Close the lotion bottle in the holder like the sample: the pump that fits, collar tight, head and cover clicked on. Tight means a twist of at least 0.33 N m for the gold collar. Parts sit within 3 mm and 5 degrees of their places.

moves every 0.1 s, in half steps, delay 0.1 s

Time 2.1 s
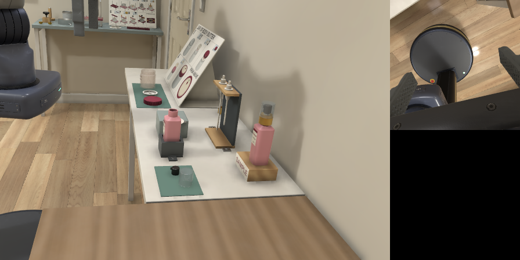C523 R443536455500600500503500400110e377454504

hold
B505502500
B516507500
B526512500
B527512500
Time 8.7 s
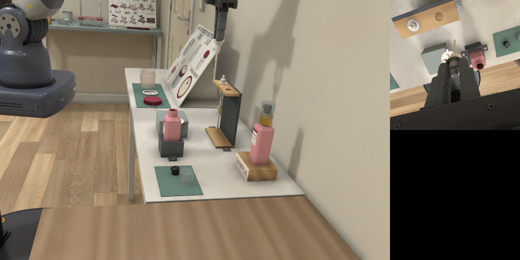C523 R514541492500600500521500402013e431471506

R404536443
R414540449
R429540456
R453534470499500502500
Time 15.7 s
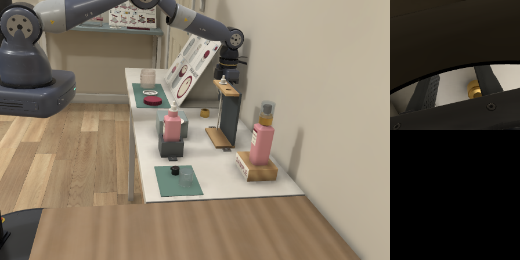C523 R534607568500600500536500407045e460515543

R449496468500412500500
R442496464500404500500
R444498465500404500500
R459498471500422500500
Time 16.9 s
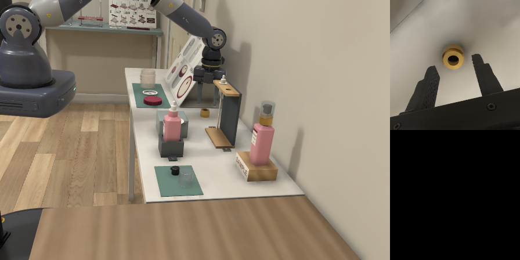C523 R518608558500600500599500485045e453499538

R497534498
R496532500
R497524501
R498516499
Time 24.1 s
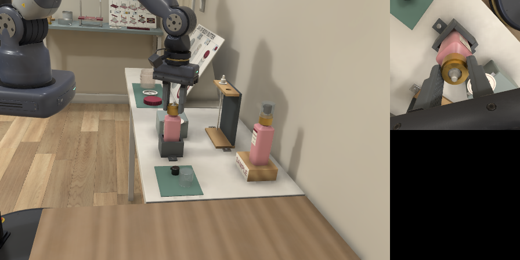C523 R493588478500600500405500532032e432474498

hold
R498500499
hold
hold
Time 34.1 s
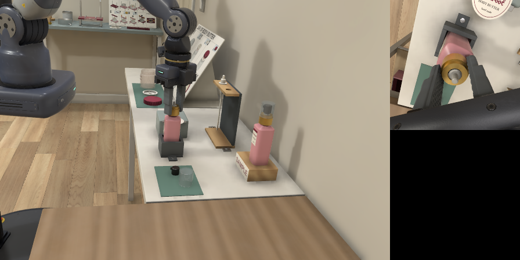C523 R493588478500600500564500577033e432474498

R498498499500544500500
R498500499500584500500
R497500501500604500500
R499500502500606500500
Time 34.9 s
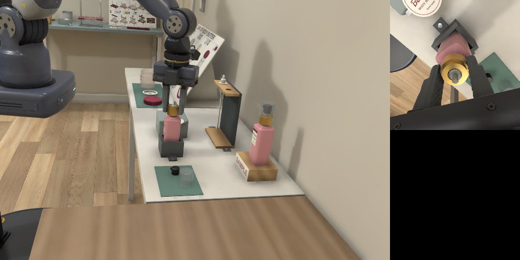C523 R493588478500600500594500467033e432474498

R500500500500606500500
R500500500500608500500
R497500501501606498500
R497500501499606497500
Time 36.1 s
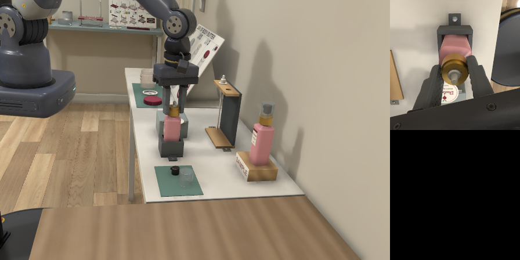C523 R493589478499600500405500469033e432474498

R498500499499576497500
R498500499501548498500
R498500499500536500500
R500500500500534500500
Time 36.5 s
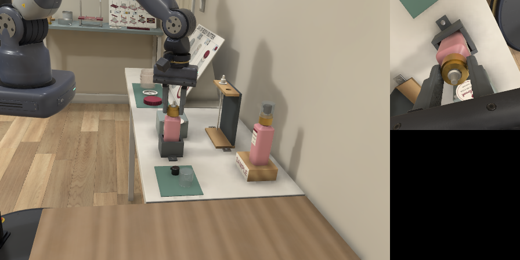C523 R493589478500600500400500508033e432474498

R499498502500534500500
R500498500500532500500
R500498500500526500500
R498498499500518500500
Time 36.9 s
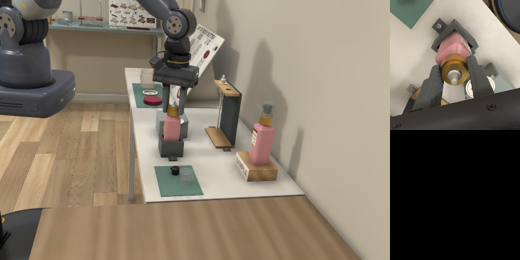C523 R493589478499600500405499532033e432474498

R498498499500494500500
R498498499500488500500
hold
hold
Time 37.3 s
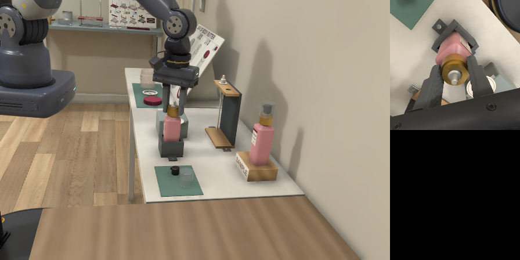C523 R493589478499600500404499530032e432474498

R499500502
hold
hold
hold
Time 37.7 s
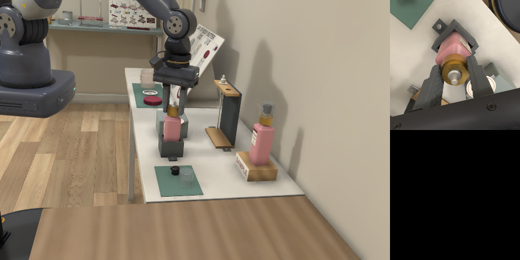C523 R493589478499600500404499529032e432474498

hold
R497500501500500500512
R497500501501500498500
R498496499
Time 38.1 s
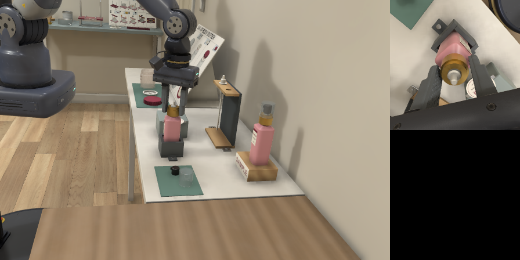C523 R493589478500600500404500529044e432474498

R498484499
R500470500500498500485
R500452500500494500500
R499442495500486500500
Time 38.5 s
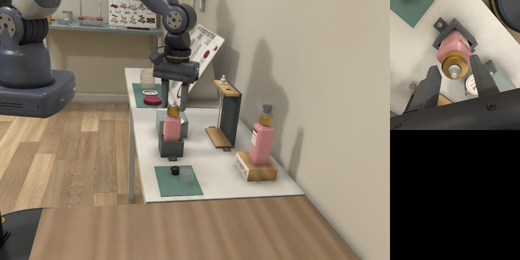C523 R493585478500600500404500528036e431473499

R501458475500462500500
R506486450500436500515
R511522425500416500500
R515548411500406500497
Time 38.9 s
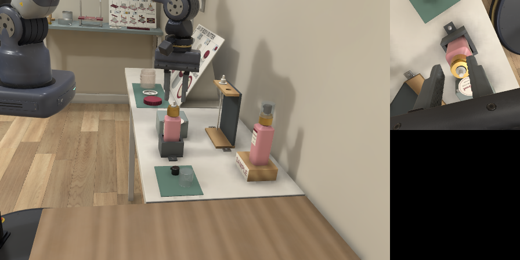C523 R494578471500600500400500493036e428471497

R513572410500402500500
R510584420500402500500
R509590438498404499500
R507584457498410499500
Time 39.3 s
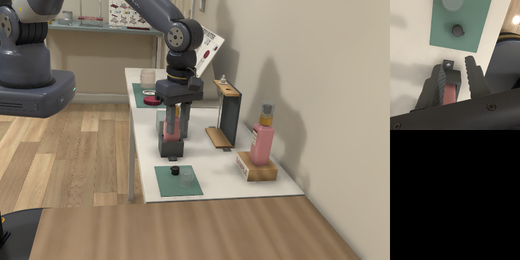C523 R497595453500600501430500429029e436483485

R502564478498430499500
R500540493498454499500
R498518499498478499500
R500504500500494500500
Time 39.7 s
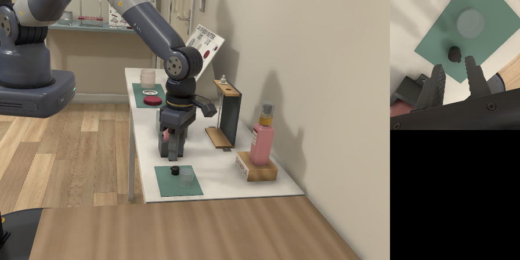C523 R498607448500600500469500405029e442492479

hold
hold
R499506502
R499516502
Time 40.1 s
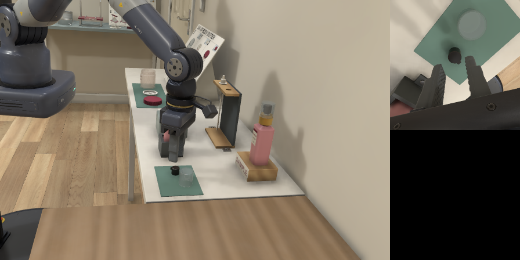C523 R498608448500600500469500405029e442493479

R500526500
R500534500
R500530500
R497524501
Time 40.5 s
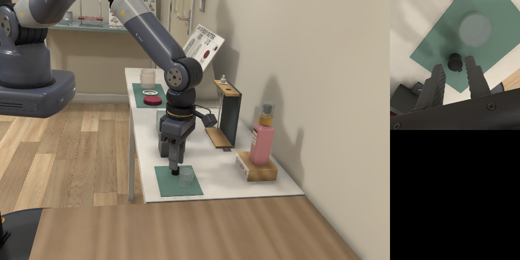C523 R498614448500600500469500405029e444496478

R497516501498498499500
R497512501500498500471
hold
hold
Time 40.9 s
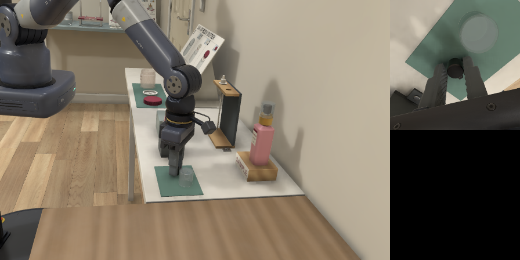C523 R498617448499600500469500405020e446498478

hold
R499496502
R499484502
R499466502
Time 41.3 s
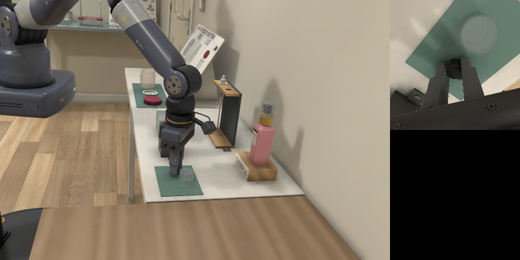C523 R498617449499600500469500405019e446498478

R497438505
R495412516500498500500
R492394533500494500500
R489386549500494500500
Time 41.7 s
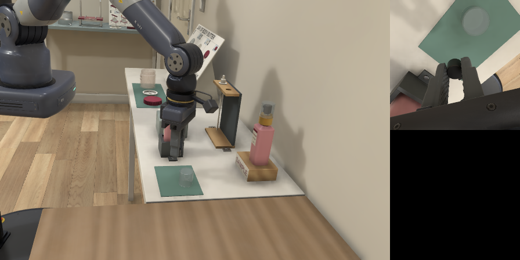C523 R498602451500600500471500404019e441491481

R487390565500494500500
R485400577500494500500
R482418585502494501500
R482436585502494501500
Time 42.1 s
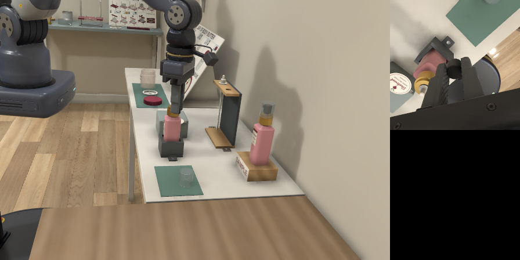C523 R495577468500600500476500403019e429472495

R486464566
R492484544500498500500
R497496521
hold
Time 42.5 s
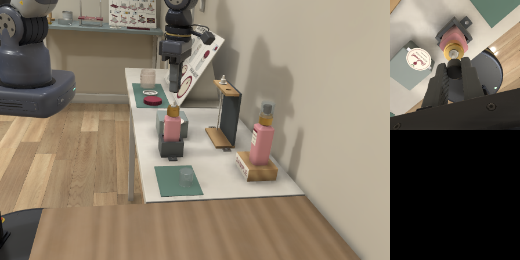C523 R493572478500600500478500403019e425468501

hold
R498506499500494500500
R498514499500490500500
R498522499500492500500
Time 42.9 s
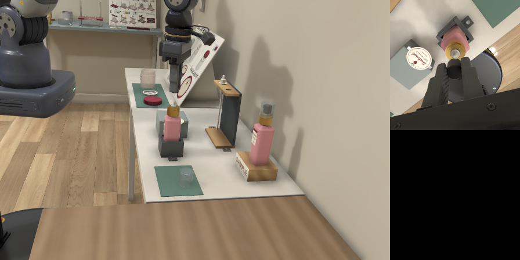C523 R493574478500600500481500402019e425469501

R500526500
R500522500
R497514501
R497512501
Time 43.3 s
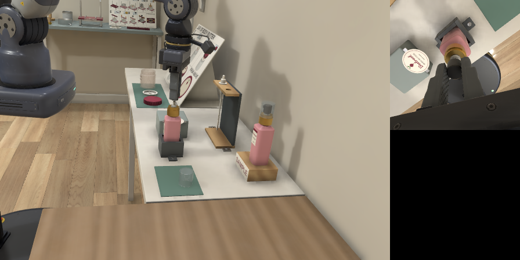C523 R493579478500600500483500401019e427470500

R498512499
R500512500
R497514501
R497518501
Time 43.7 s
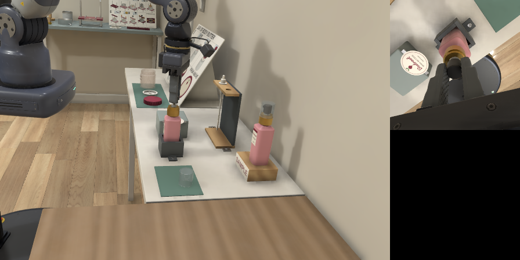C523 R493580478500600500483500401019e428471500

R497520501
R497518501502498501500
R497508501
R497502501
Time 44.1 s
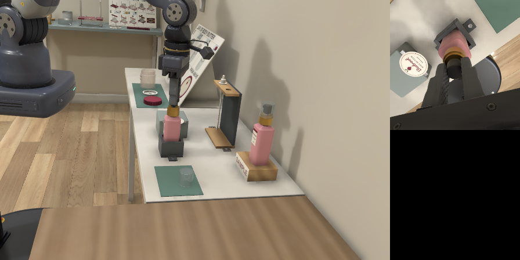C523 R493582478501600500484500401019e429471499

R497494501
hold
R500494500
hold
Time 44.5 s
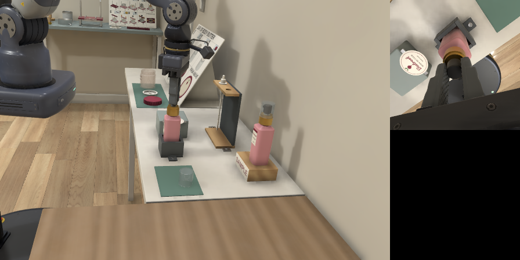C523 R493581478500600500484500401019e428471499

hold
R498500499
R498502499500502500512
hold
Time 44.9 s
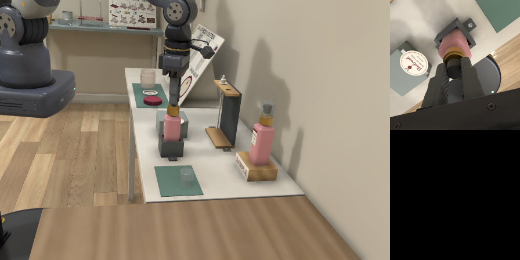C523 R493581478500600500483500401025e429471499

hold
hold
R497498501498500499515
R497486501500498500500
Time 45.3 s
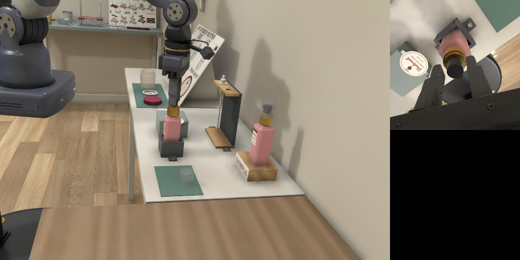C523 R493581478500600500483500401039e429471499

R499472497
R503462488
R507462472
R515488444
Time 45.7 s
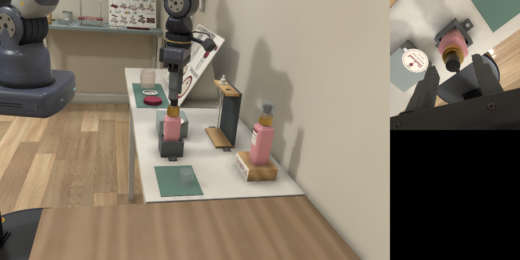C523 R494574475500600500484500401046e426470499

R522518420
R525546406
R526562401
R527574402
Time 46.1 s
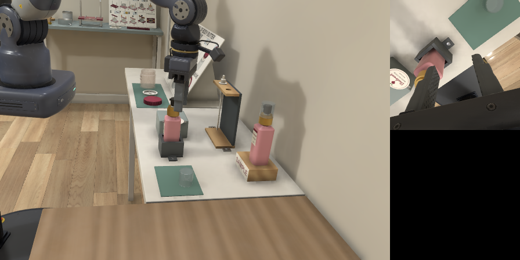C523 R499583456499600501484501401046e434480488

R525580410
R520582423
R515578439
R510558464
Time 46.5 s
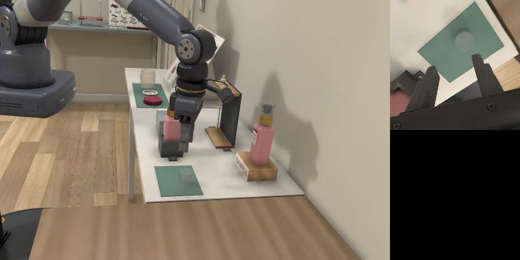C523 R504600440499600501484501401046e443496476

R506538482
R501518494
hold
hold
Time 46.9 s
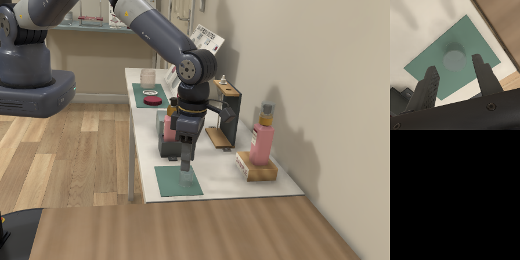C523 R505605437500600500484500401046e445500474

hold
hold
hold
R499506502
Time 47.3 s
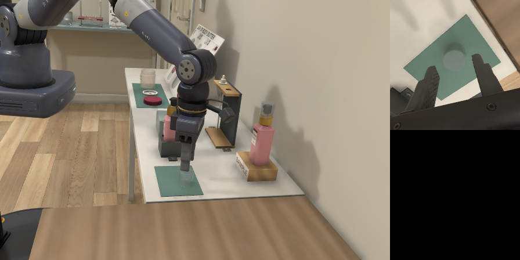C523 R505605437500600500484500401046e444500474

R499516502
R499528502
R497534501
R497530501
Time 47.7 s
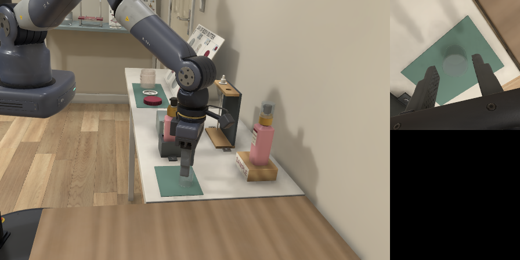C523 R505611437500600500484500401046e446503473

R497524501
R500516500
R500510500498500499460
R497504501498500499460
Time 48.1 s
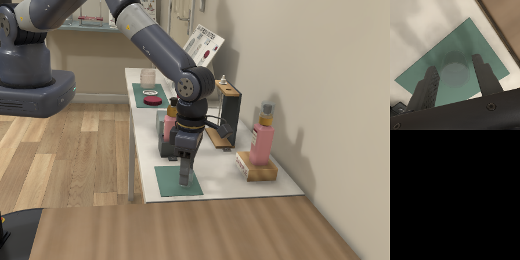C523 R505615437500600500484500401046e447505473

R497500501500500500460
R497498501500500500466
R499496502
R499486502
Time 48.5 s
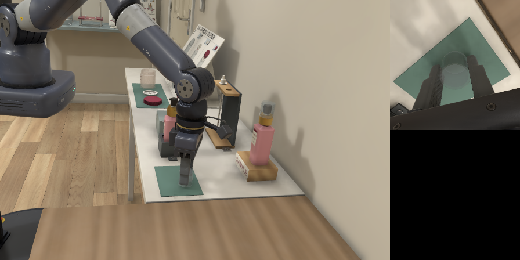C523 R505615437500600500484500401033e447506473

R499470502
R497442505
R494418515
R488400532
